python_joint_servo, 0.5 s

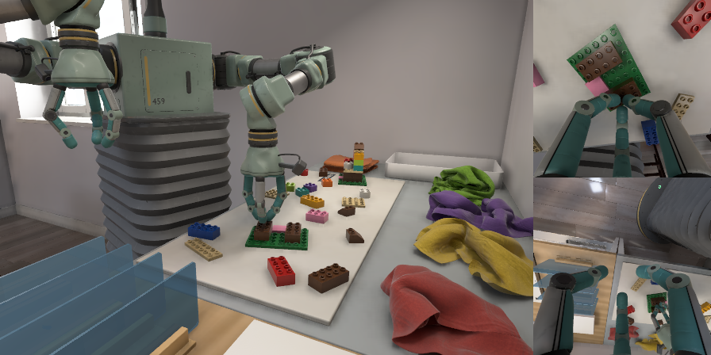R joints 91 63 -70 132 -124 133 112, 349 -288 239, 0 0 -100, 0 100 0, 47, tips 0 -31 146, 27 16 147, -27 16 147. L joints 92 9 -107 88 -114 87 2, 493 -8 66, 0 1 -100, 64 -77 -1, 7, tips 0 10 147, 10 -6 147, -11 -7 147. Torso joints 358. Base. Camera 1009 -462 317, -72 65 -24, 67 74 0
right.servo_j([1.589, 1.099, -1.215, 2.304, -2.170, 2.326, 1.954])
right.gripper.move(0.047)
right.move_thumb(0.000, -0.031, 0.146)
right.move_index(0.027, 0.016, 0.147)
right.move_middle(-0.027, 0.016, 0.147)
left.servo_j([1.599, 0.161, -1.870, 1.537, -1.982, 1.526, 0.041])
left.gripper.move(0.007)
left.move_thumb(0.000, 0.010, 0.147)
left.move_index(0.010, -0.006, 0.147)
left.move_middle(-0.011, -0.007, 0.147)
torso.move(0.358)
base.move(0.000, 0.000, 0.000)

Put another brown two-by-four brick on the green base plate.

right.move_thumb(0.000, -0.032, 0.147)
left.servo_j([1.578, 0.162, -1.876, 1.534, -1.998, 1.505, 0.052])
left.gripper.move(0.001)
left.move_thumb(0.000, 0.005, 0.147)
left.move_index(0.003, -0.002, 0.147)
left.move_middle(-0.004, -0.002, 0.146)
